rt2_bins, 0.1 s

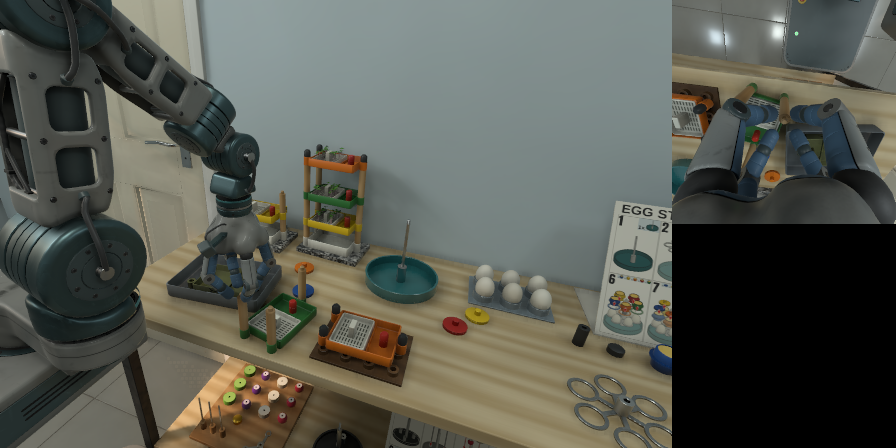R 280 -209 122, 0 0 -100, 60 80 0, 30, tips 0 -24 157, 24 0 157, 0 24 157, -24 0 157. Base. Camera -196 -565 529, 85 30 -42, 35 -93 4

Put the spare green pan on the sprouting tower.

0 131 126 133 128 128 124 178 128 135 128 121 128 128 128 121 128 134 128 128 128 128 128
